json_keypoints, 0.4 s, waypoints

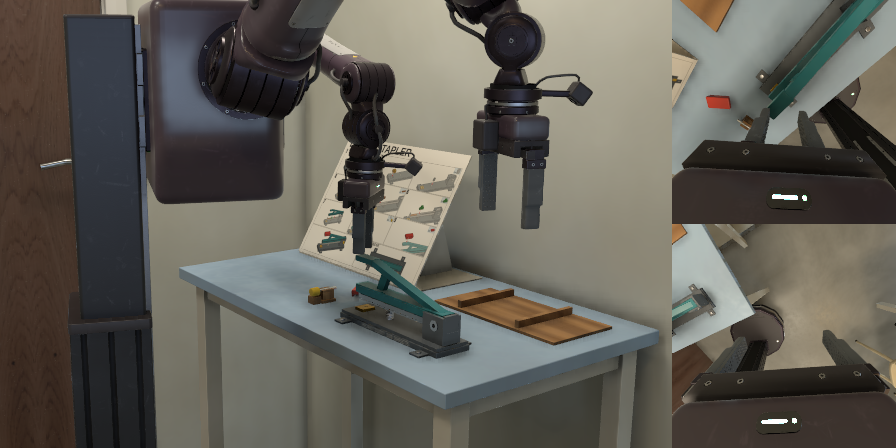R 376 -290 290, 0 0 -100, 0 -100 0, 110. L 332 187 141, -2 1 -100, -54 -84 0, 40. Base. Camera -126 -1305 506, 26 94 -21, 96 -26 0
{"right": {"points": [376.0, -290.6, 410.4, 375.8, -225.4, 290.5, 375.8, -355.4, 290.3]}, "left": {"points": [334.4, 185.8, 260.8, 315.9, 161.4, 140.9, 348.3, 212.4, 140.7]}, "base": [0.0, 0.0, 0.000]}

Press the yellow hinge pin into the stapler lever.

{"right": {"points": [375.7, -290.8, 410.2, 375.6, -225.7, 290.3, 375.6, -355.7, 290.1]}, "left": {"points": [297.6, 256.2, 257.2, 295.9, 226.5, 137.1, 297.4, 286.9, 137.3]}, "base": [0.0, -0.1, 0.000]}
